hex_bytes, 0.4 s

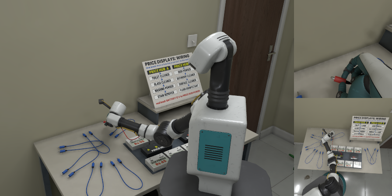R -226 851 1456, -48 87 11, 22 -1 98, 1, tips 17 35 106, 19 57 108, 7 45 62, -10 42 56, -22 42 51. Base. Camera 899, 1 42 91, 100 -2 0

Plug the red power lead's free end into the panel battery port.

7918586BE9656CC5D5FFA800800800800800800800800800800800800800800800800800800
